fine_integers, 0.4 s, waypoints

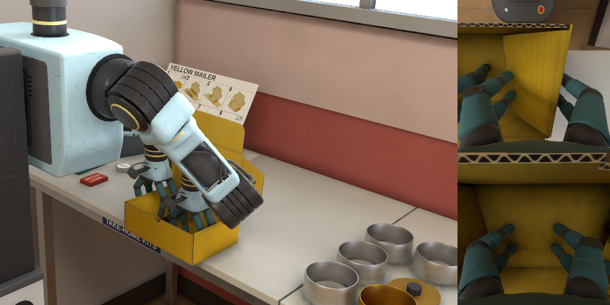R 392 -56 797, 0 0 -100, 1 100 0, 58, tips 19 -37 131, 19 37 131, -19 37 131, -19 -37 131. L 392 76 834, 0 -1 -100, 1 100 -1, 61, tips 18 39 131, 19 -39 130, -19 -38 131, -19 38 131. Base. Camera -592 -978 1520, 72 60 -35, 65 -76 6
39152,-5573,79737,158,31397,36,5776,1870,-3675,13121,1857,3721,13140,-1857,3693,13143,-1857,-3703,13123,39197,7568,83442,144,31413,-125,6113,1833,3860,13070,1857,-3872,13038,-1857,-3833,13097,-1857,3785,13139,0,0,0

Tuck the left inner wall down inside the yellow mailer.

39088,-5777,78597,222,31443,-9,5404,1854,-3450,13128,1857,3577,13144,-1857,3715,13154,-1857,-3889,13156,39268,8534,81789,145,31434,-92,4415,1859,3199,13024,1857,-2822,13051,-1857,-2876,12990,-1857,2973,13064,1,1,1
